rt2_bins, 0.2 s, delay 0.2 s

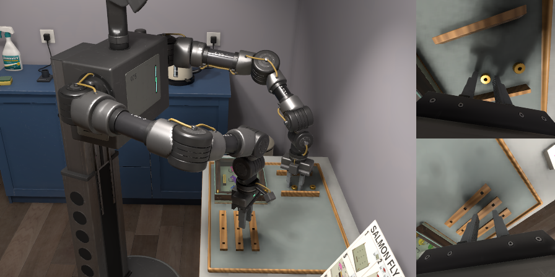R 537 -113 912, 0 0 -100, -12 -99 0, 31. L 614 246 839, 0 0 -100, 99 -13 0, 34. Base. Camera 872 -1244 1850, -33 81 -48, 92 39 1

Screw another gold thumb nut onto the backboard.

0 128 128 128 128 128 128 184 128 128 128 128 128 128 255 128 128 128
